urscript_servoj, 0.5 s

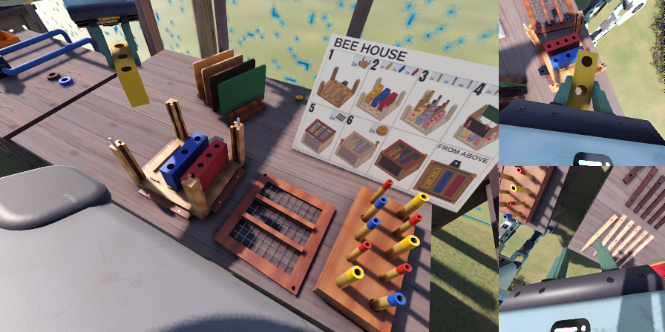R joints 152 65 -97 105 -70 109 -2, 440 -368 302, 0 0 -100, 70 -72 0, 48. L joints 150 64 -116 68 132 -116 66, 455 467 264, -34 -45 -83, -82 57 3, 36. Torso joints 383. Base. Head 29 52. Camera 189 36 479, 55 30 -78, 48 -88 0
servoj([2.6592, 1.1399, -1.6985, 1.8386, -1.2163, 1.8938, -0.0293]) # right
rq_move(143) # right
servoj([2.6155, 1.1172, -2.0205, 1.1842, 2.2967, -2.0161, 1.1588]) # left
rq_move(172) # left
set_torso([0.383])
set_base([0.000, 0.000, 0.0000])
set_head([0.5003, 0.8989])

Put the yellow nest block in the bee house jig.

servoj([2.7720, 0.9898, -2.3109, 1.2772, 2.3440, -2.0161, 0.8409]) # left
rq_move(195) # left
set_base([0.000, 0.000, -0.0001])
